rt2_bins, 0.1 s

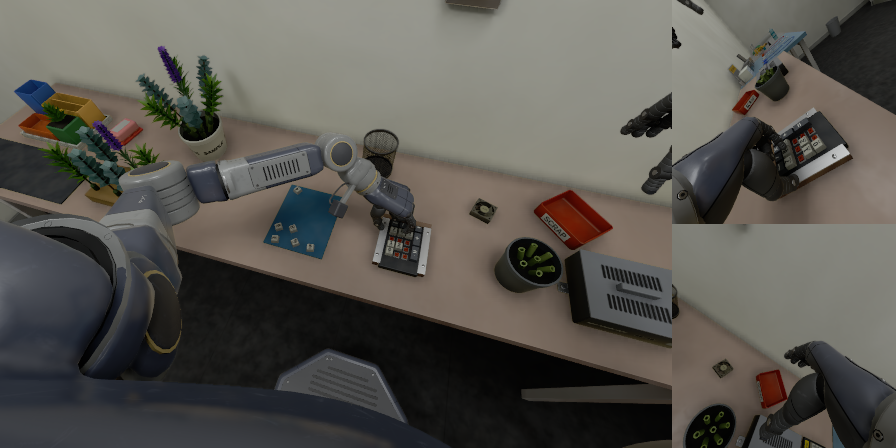R 517 -314 1164, 0 0 -100, 100 0 0, 96, tips 15 -12 123, 21 106 124, 4 106 125, -13 107 122, -28 104 102. L 457 -7 896, 0 -15 -99, -3 99 -15, 26, tips 15 -19 125, 15 -76 125, 7 -44 72, -10 -41 64, -22 -39 58. Base. Head 17 59. Camera 99 20 1468, 49 15 -86, 30 -95 0

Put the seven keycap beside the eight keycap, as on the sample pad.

0 128 128 128 128 128 128 0 128 128 128 128 128 128 128 128 128 128 128 128 128 128 128 128 128 128 128 128 128 174 128 128 128 128 128 128 128 128 128 128 128 128 128 128 128 128 128 128 128 128
